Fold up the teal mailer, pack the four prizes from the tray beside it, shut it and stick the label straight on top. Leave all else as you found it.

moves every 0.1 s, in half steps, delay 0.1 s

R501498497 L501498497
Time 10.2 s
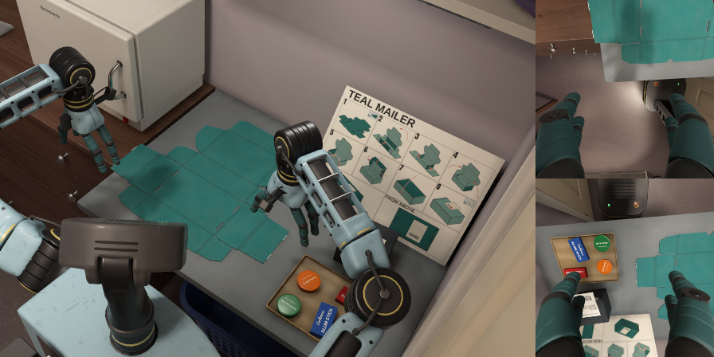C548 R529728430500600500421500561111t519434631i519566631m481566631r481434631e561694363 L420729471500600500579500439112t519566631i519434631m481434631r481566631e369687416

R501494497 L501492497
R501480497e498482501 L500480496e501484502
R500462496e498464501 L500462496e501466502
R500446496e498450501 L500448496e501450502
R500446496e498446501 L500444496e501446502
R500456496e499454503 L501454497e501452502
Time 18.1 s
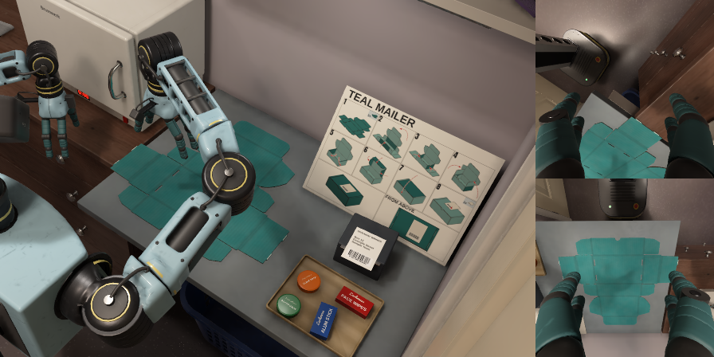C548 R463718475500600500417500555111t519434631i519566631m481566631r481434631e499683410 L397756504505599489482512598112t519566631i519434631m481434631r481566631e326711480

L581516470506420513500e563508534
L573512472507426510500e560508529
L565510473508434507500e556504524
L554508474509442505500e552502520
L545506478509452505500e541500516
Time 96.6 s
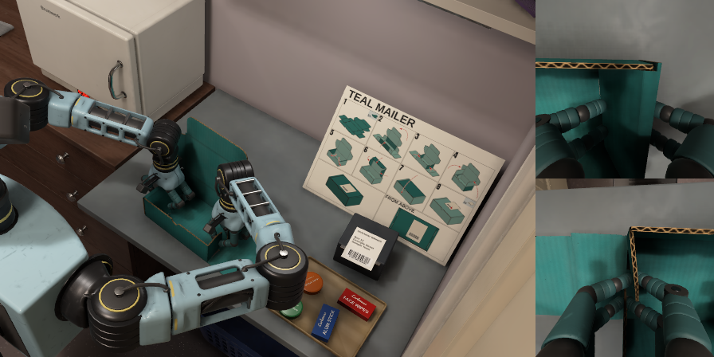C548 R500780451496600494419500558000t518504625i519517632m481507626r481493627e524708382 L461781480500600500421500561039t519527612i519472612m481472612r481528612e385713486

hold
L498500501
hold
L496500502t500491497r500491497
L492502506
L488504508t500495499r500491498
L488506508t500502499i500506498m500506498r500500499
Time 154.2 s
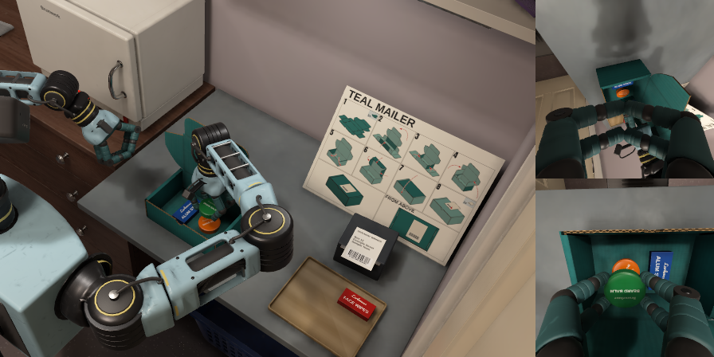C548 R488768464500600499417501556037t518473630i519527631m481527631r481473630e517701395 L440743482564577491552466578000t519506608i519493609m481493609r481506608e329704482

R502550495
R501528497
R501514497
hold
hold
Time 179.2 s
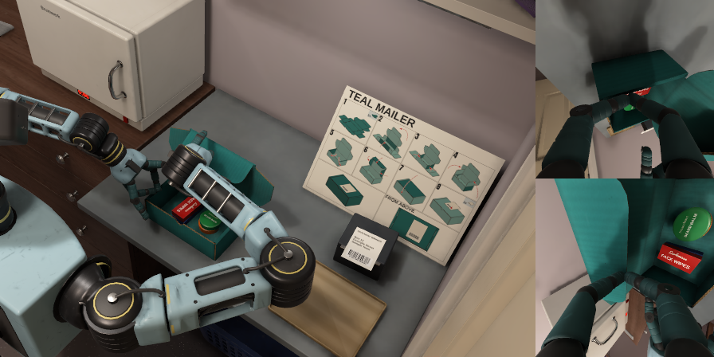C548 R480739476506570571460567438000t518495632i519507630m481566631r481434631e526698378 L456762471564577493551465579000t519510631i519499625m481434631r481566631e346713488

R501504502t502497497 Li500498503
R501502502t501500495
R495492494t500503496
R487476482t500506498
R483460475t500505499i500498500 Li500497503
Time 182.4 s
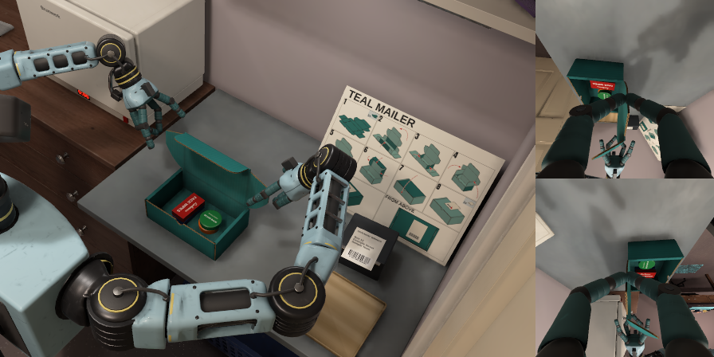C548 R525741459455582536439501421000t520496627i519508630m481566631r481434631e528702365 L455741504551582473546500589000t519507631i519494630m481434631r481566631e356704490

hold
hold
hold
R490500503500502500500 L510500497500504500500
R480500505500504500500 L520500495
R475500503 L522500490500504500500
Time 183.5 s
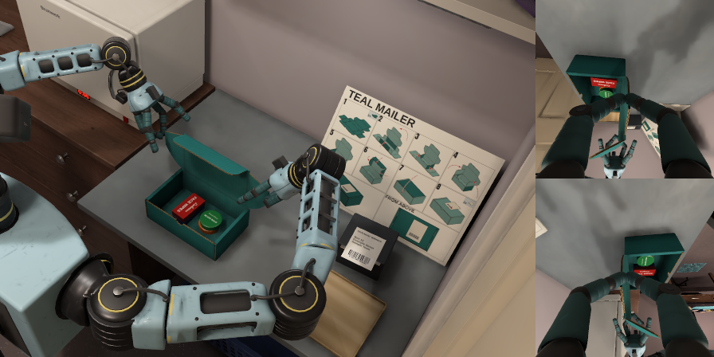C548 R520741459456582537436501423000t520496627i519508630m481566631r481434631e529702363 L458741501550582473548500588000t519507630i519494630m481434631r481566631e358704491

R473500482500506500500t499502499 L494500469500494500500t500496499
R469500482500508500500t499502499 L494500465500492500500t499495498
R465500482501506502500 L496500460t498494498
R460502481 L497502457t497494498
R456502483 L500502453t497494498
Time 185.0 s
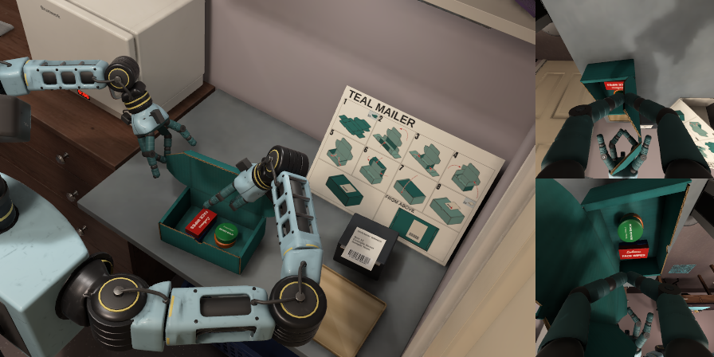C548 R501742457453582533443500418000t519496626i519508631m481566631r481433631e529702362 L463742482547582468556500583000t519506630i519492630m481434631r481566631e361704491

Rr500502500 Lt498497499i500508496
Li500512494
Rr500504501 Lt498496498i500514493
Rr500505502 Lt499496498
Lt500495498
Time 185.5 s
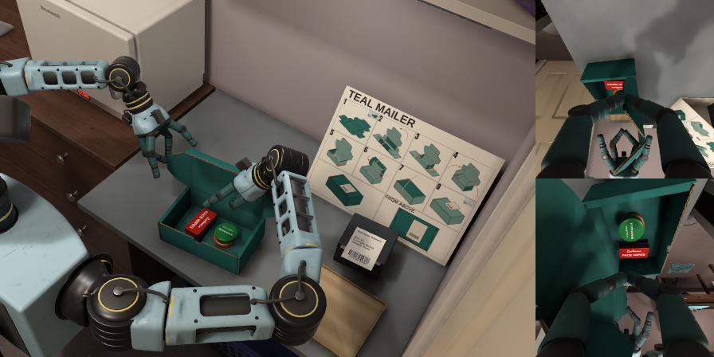C548 R501742457452582533443500418000t519496626i519508631m481566631r481434630e529702362 L463742482547582468556500583000t517506630i519494629m481434631r481566631e361704491

hold
hold
R524492491
R557482480
R583474474499496498500 Lt501500500i500499501
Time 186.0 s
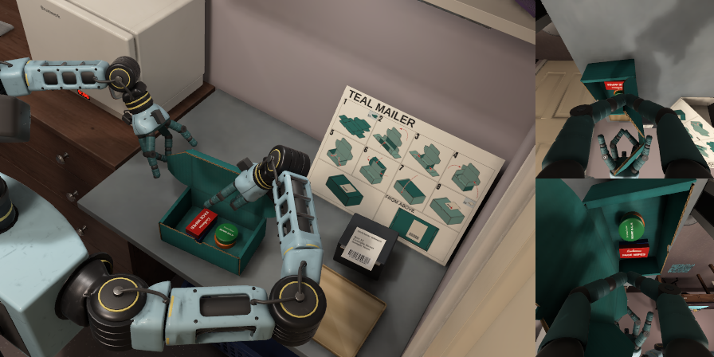C548 R504741456452582533444500417000t519496626i519508631m481566631r481436631e529702361 L463742482547582468556500583000t518506630i519497628m481434631r481566631e361704491

R594468470499494498500r500498500 Li500497502
R596470474500492500500r500497499e499486503 Li500498501e500502500
R598476478500492500500
R601484485499492498500
R599494490499494498500 Li500501500
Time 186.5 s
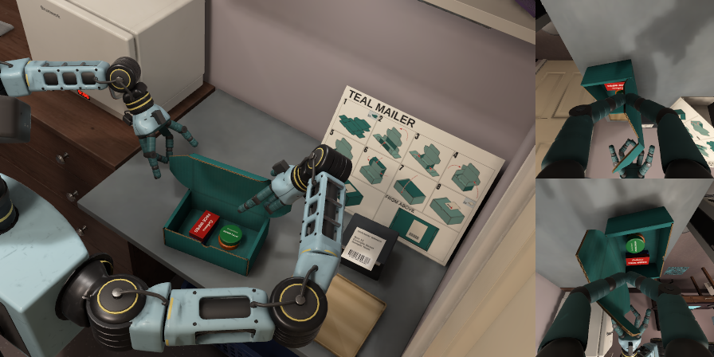C548 R524736451451582530448500415000t519496626i519508631m481566631r481434631e529700361 L464742482548582468556500583000t519507631i519494629m481434631r481566631e361704491

R584506500499494498500
R562518510
R534526519 L497498499
R511530523
R500522518501500497500
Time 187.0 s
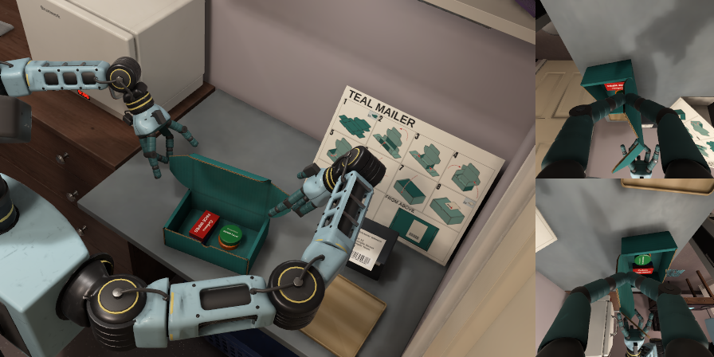C548 R536740453450582528450499413000t519496626i519508631m481566631r481434631e528701369 L464742482548582468556500583000t519507631i519494629m481434631r481566631e361704491

hold
hold
R497500499
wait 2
R499498503500496500500 L496498500500482500500
R501498506500492500500 L496494500500464500500
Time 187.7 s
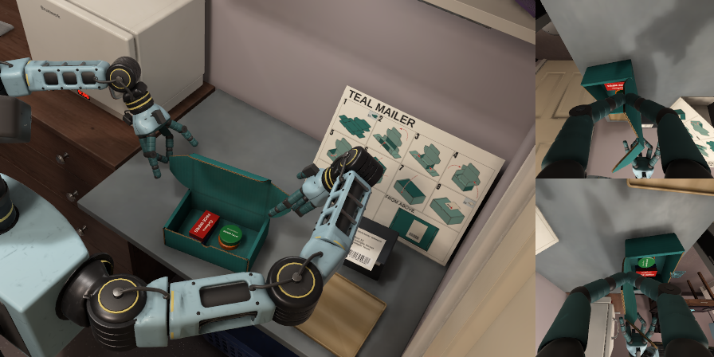C548 R536741454450582529450500413000t519496626i519508631m481566631r481434631e528701371 L464742482548582468556500583000t519507631i519494629m481434631r481566631e361704491

R501498506500490500500 L493492499502452499500
R501498506500490500500 L493492499502450499500e476476500
R495498504 L496494497500462500500
R493498503 L501496497
R490498503 L503498496
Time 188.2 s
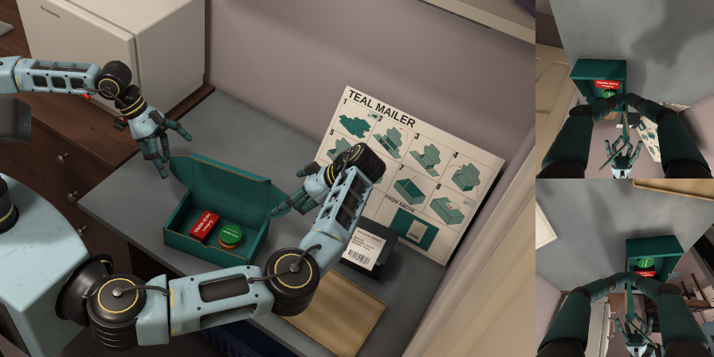C548 R536741456448582525456500410000t519496626i519508631m481566631r481434631e527701375 L463741482555582483529500596000t519507631i519494629m481434631r481566631e356701491

R490498503 L505498497
R490498503 L505498496
L505498496
R493498499
hold
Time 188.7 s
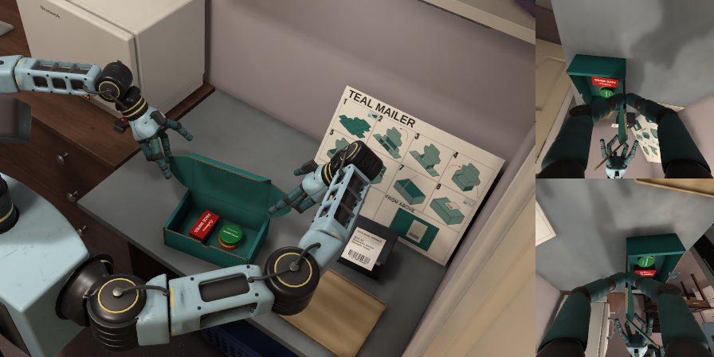C548 R535741456449582525456500410000t519496626i519508631m481566631r481434631e527701375 L464741482555582484527500596000t519507631i519494629m481434631r481566631e358701491

Lt500498499i500502499
Lt500497498i500503499
Lt500496498
Li500504499
L499500498t500499500i500502499
R495500498 L501500497i500501499
R491500495 L501500493t500500501
R489500492 L501500488
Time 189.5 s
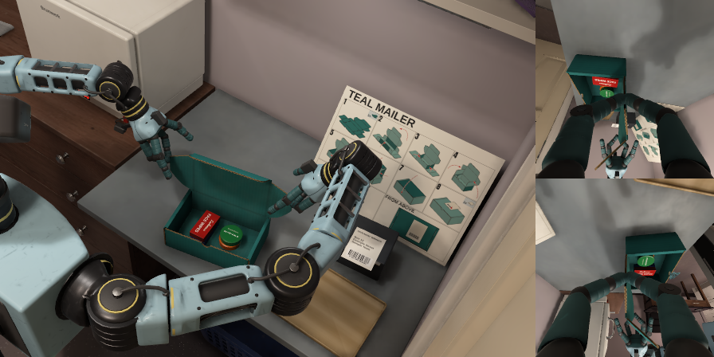C548 R535741456449582525456500410000t519497626i519507630m481566631r481434631e527701374 L465741482555582484527500596000t519505630i519495629m481434631r481566631e358701491

R486498485i500495497 L499500485
R483500479500502500500i500496498 L498500481500498500500t499500499i500502500
R481500474500504500500i500497498 L497500475500494500500
R477500471500508500500i500497499 L496500469499492498500i500503500
R478500473500508500500i500496499 L497500470501492497500
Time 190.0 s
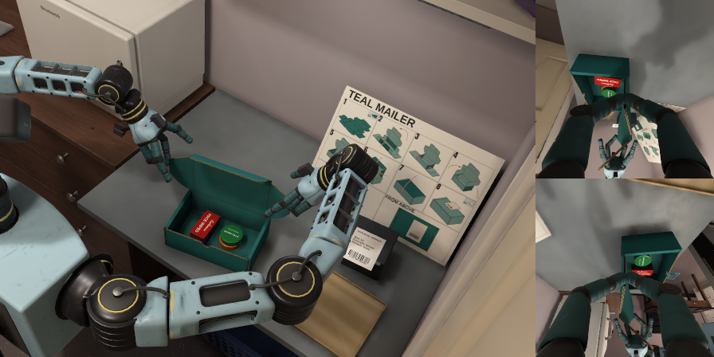C548 R533741453450582526454500411000t519497626i519507630m481566631r481434631e528702368 L464741479555582485526500597000t518506630i519495629m481434631r481566631e358700491

R482500482i500497499
Ri500496498
Ri500494498 L500500496
R496498500501500502500i500492497
Ri500491496
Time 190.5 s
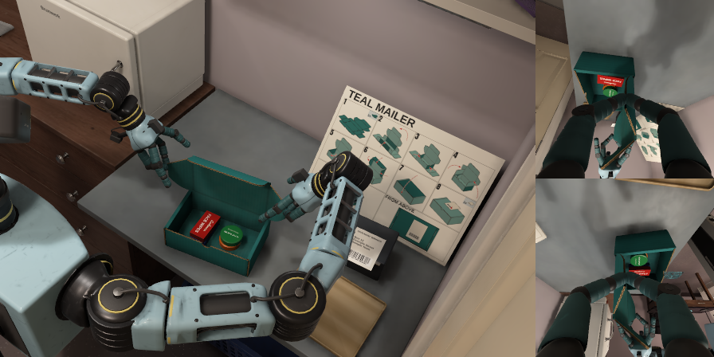C548 R531741450450582528451500413000t519497626i519506630m481566631r481434631e529702364 L464741476556582487523500597000t518507630i519496629m481434631r481566631e357700491

R494500501i500490495
R488500499500502500500i500490495 L500500496
R481500498500504500500 L499500494500502500500
R471500499500506500500 L496500500500506500500
R460500499500508500500i500500499 L492500506500510500500
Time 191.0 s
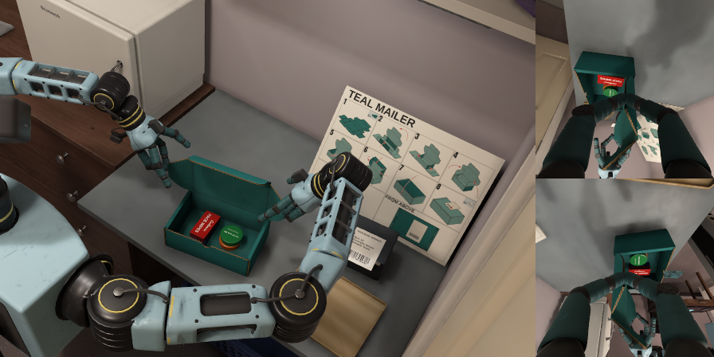C548 R529741450451582529450500413000t519495626i519505629m481566631r481434631e529702362 L464741475556582487523500597000t518507630i519496629m481434631r481566631e357700491

R450500502501512502500i500500499 L487502519500514500500
R444500503501516502500i500499500 L484502527500516500500t500498500i500499499
R438500505501518502500 L484500532499518498500t501497500
R437500508500518500500i500497499 L483500530499518498500
R438500510500514500500i500495498 L486500527499518498500
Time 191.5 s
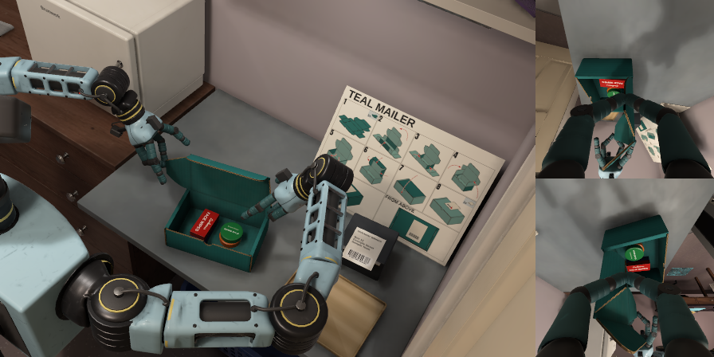C548 R520742451454582533442500419000t519497626i519506630m481566631r481434631e529702357 L462742480554582481533500594000t519505630i519494629m481434631r481566631e355702490

R443500510500510500500i500494497 L490500520500518500500t500499500
R451500508501504502500i500496498 L496500511500518500500t500500499i500503499
R458500505501496502500i500497499 L502500499500518500500t500500499i500502499
R461500506501490502500i500498499r500503501 L509500487500518500500t499501499i500504499
R460502508500484500500r500507504 L518500478500518500500i500505500
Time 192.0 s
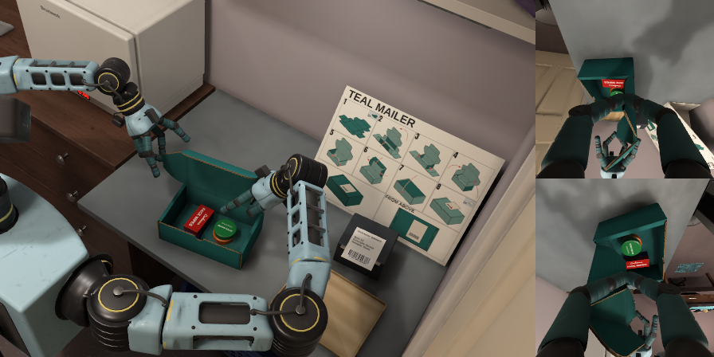C548 R510742453455582536438500422000t519496626i519508631m481566631r481430629e529702357 L461742483551582474545500589000t519506630i519494629m481434631r481566631e357703491

R465502515500484500500r500510504 L525502479500516500500t498499500i500505500
R472502520500486500500r500508503e498496538 L531502485500514500500t498498500
R480502518500490500500r500502501 L524502491t499496500
Rr500500499 Lt500495500i500502498
Rr500501500
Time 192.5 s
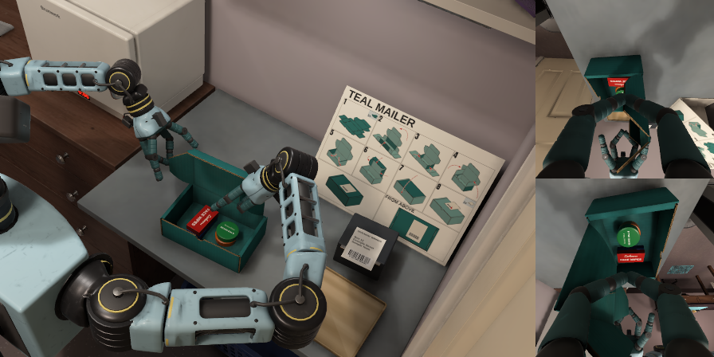C548 R504742456452582532445500417000t519497626i519509631m481566631r481433631e529702362 L465742480548582469554501584000t517505630i519495631m481434631r481566631e363703491

hold
Rr500506502
Rr500508503
R501500497500496500500r500510504 L501500497501498497500
R515494490500488500500 L500496496501492497500
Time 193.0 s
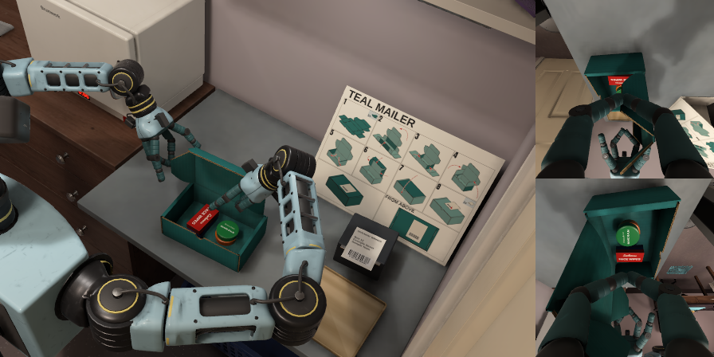C548 R504742456452582532445500416000t519497626i519509631m481566631r481433630e529702362 L466742480548582469554500584000t518503630i519493630m481434631r481566631e363703491

R533492482500484500500 L499492494500484500500
R549492483500484500500 L499492494500478500500t501503499i500503499
R557494490 L499494494500476500500t502506498i500505498
R553494508 L499496494499480498500t502506498i500506497
R542498522 L497498495500484500500t500501500i500503499
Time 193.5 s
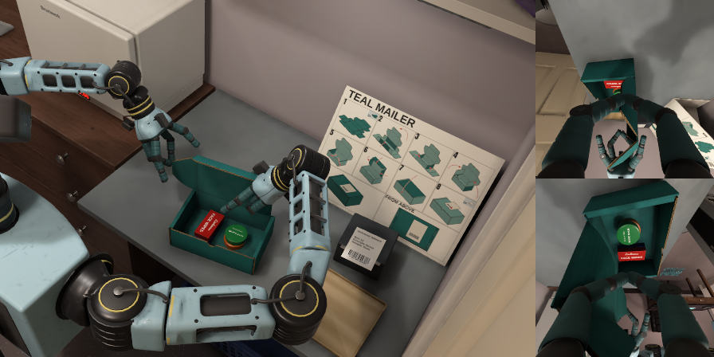C548 R512741454449582528452500412000t519497626i519509631m481566631r481438633e529702363 L466741479551582475543500590000t519508629i519495629m481434631r481566631e361702491

R521498530499502498500r500491496 L496500495500490500500t499497501i500499500
R504500527499504498500r500492497 L494502496
R488498521501506497500r500494498 L492500493500504500500
R479498517502506499500r500499500 L495500494500512500500
R476498516502506499500 L498500496500518500500t500498499i500502499
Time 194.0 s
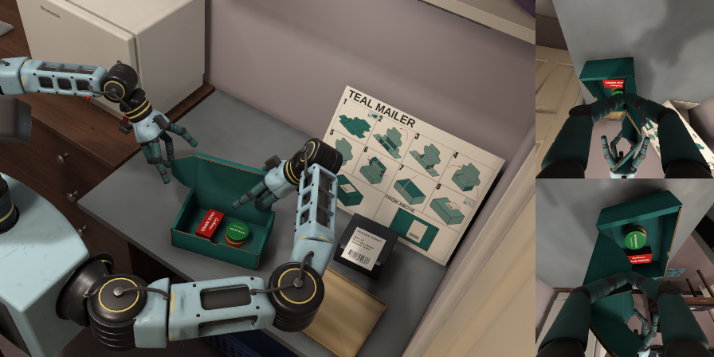C548 R515741459450582528450500413000t519497626i519509631m481566631r481433631e528702368 L466741478553582477540500592000t518507630i519494629m481434631r481566631e360702491

R476498516500506500500 L504500500500520500500t500497499i500503499
R478500515500506500500 L512502506499520498500i500504500
R479500512 L517506507499518498500t501497499i500505499
R484500508 L523510502500512500500i500505499
R489500505500502500500 L528512493t500499500i500505499
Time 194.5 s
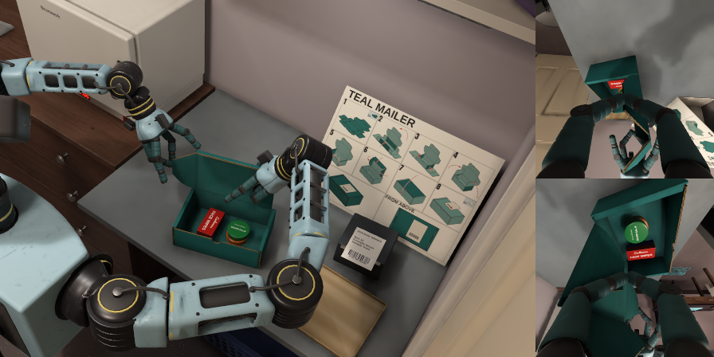C548 R511741462452582530447500415000t519497626i519509631m481566631r481434631e528702370 L467742479549582470551500586000t519504629i519496629m481434631r481566631e365703491

L532510483
R495500498r500502501 L528504480t499500500i500503498
R493500495r500505501 L510500493i500503497
R489500492r500507502 L489496505501500497500t500500499i500503497
R481502483r500509503 L474494515i500505496
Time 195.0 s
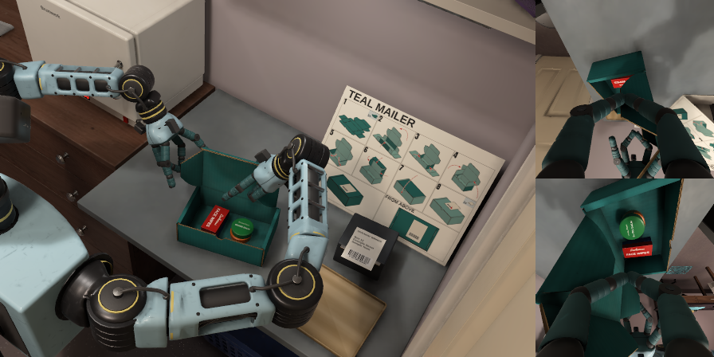C548 R511741462452582531446500416000t519497626i519509631m481566631r481432630e528702369 L472743477548582470553501585000t518506630i519493630m481434631r481566631e368704490

R471504472r500510504 L469492515i500507495
R465506459 L473494508t500499500i500510495
R466508456 L482496500i500511496
R473508466r500502501 Li500510497
Rr500504502 L496498497i500509498
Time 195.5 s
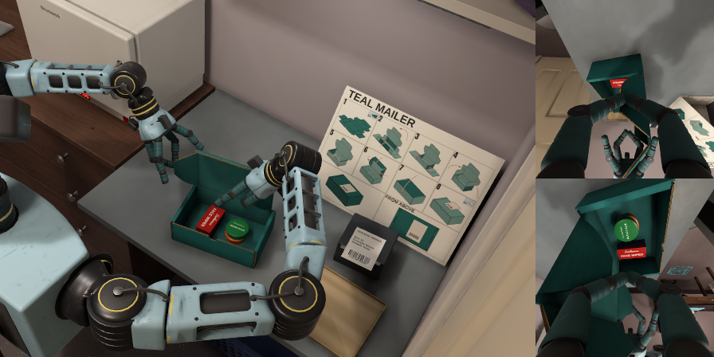C548 R506742457453582532445501416000t519497626i519509631m481566631r481432630e529702362 L467743479549582470553500585000t519507631i519494629m481434631r481566631e364704491

Rr500508504
Rr500511505 Li500510497
Rr500512505 Li500510495
Li500511494
L499496498500492500500i500509495
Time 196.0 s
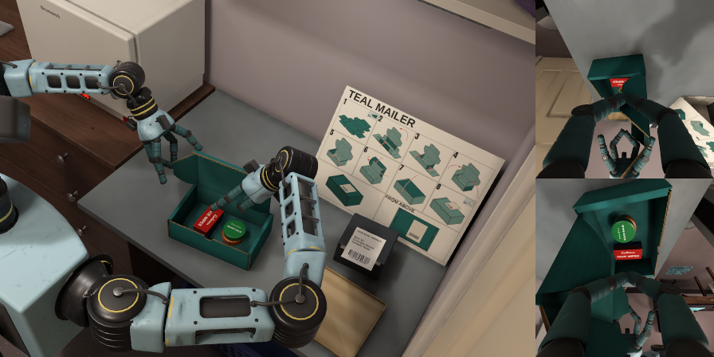C548 R505742455452582532446501416000t519497626i519509631m481566631r481429629e529702361 L467743478548582469553500585000t519508631i519495630m481434631r481566631e364704491

L499492494500478500500i500507495e489484501
L501492488500464500500i500506496
L504494480502456499500
L507496477501452497500i500506496
L509498473499454498500
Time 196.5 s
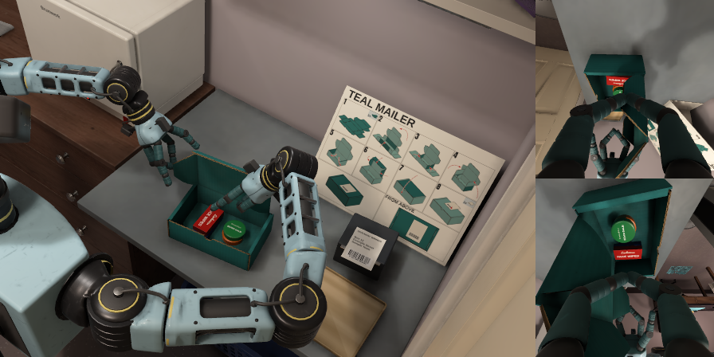C548 R505742455452582532446501416000t519497626i519509631m481566631r481430629e529702361 L468742477554582481533500594000t519508631i519495629m481434631r481566631e361700491

L513498472499458498500
L517498470499462498500i500506497
L521498470499470498500t500497499i500505498
L524498471499480498500t500496498i500503500
L526498476500496500500t500494497i500501502
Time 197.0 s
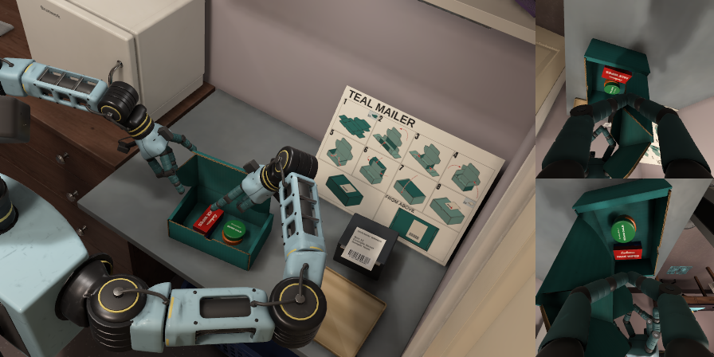C548 R505742455452582532446501416000t519497626i519509631m481566631r481430629e529702361 L471742471557582495509500600000t519507631i519497628m481434631r481566631e365698491

L526498481502514499500t500497498i500501502
L525496488502530499500t500498499i500500501
L522498496499540498500
L517498503499544498500t500498500i500501499
L513498505499542498500r500498501
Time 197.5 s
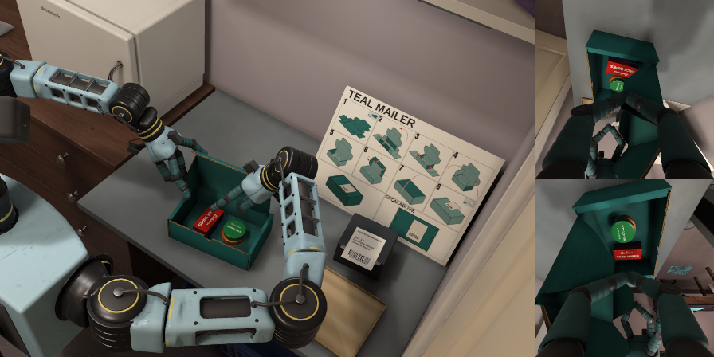C548 R505742455452582532446501416000t519497626i519509631m481566631r481431630e529702361 L476742469555582485527500596000t519507630i519494630m481434631r481567630e370699490

L506498504499532498500r500498501
Lr500499501
hold
L498500501502502499500
hold
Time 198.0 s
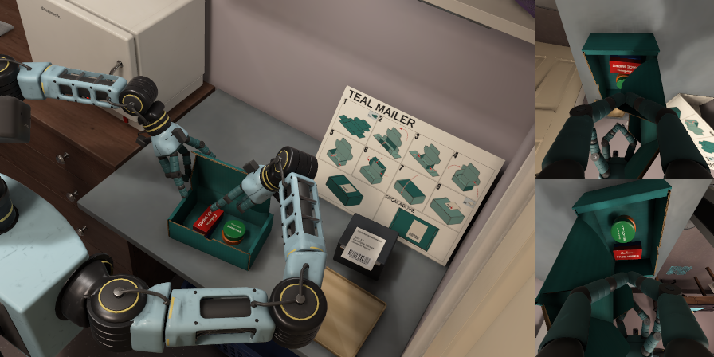C548 R505742455452582532446501416000t519497626i519509631m481566631r481431630e529702361 L477742469553582477540500592000t519506631i519493630m481434631r481566632e372701490

hold
R489516485513498494500 L490512485505500497500
R484528472529498486500 L484522470511500495500
R479540461541498480500 L479532461514500493500
R477544458545498478500 L480536463516500492500e486498502
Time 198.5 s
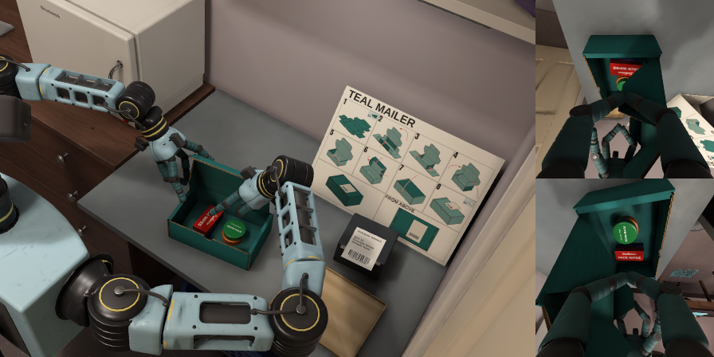C548 R504745452457580543446516417000t519497626i519509631m481566631r481432630e529703352 L476745466554582481540495591000t519507631i519493630m481434631r481566632e370701490

R478548459546496480500 L484540468516500492500
R481550465546496480500 L488542475516502492500
R481552469543498479500 L489544481519500493500
R483552475540498481500 L490542485519500493500
R487538482529498486500 L493530490
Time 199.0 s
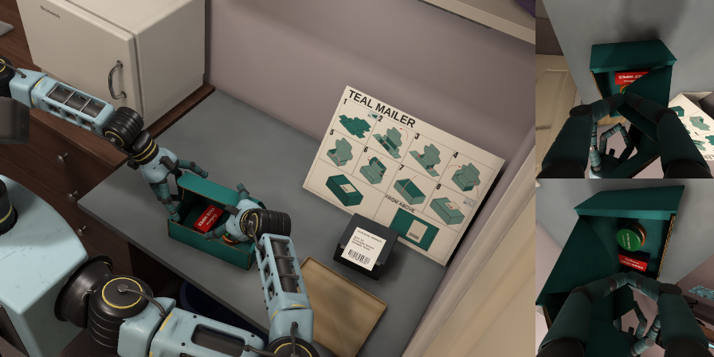C548 R501753446468567568451550428000t519497626i519509631m481566631r481432630e525705334 L473753461559581491539481590000t519506631i519493630m481434631r481566632e369702490

R491524491 L495516494507500497500
L496506497
hold
hold
hold
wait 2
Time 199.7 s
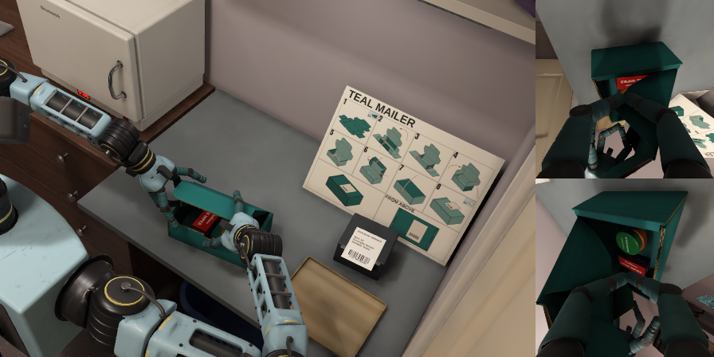C548 R500756445470562572453557432000t519497626i519509631m481566631r481432630e524705331 L473756460560580494539478589000t519506631i519493630m481434631r481566632e369703490

L496500502
hold
hold
hold
R515504499483494501500 L496506502498500501500
R532506498469488506500 L495510503496500500500
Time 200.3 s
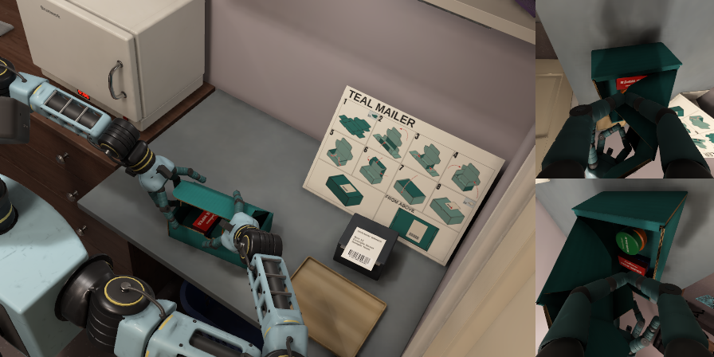C548 R500756445470563571454555431000t519497626i519509631m481566631r481432631e524705331 L473756460560580494539478589000t519506631i519493630m481434631r481566632e369703490

R547510495461484507500 L493516503494500501500
R552514493460482508500 L495516503493498503500
R551518491463482507500 L497512504487498506500
R547520491469484506500e513504549 L498508505479500512500
R530520492e508502536 L499506512477498522500
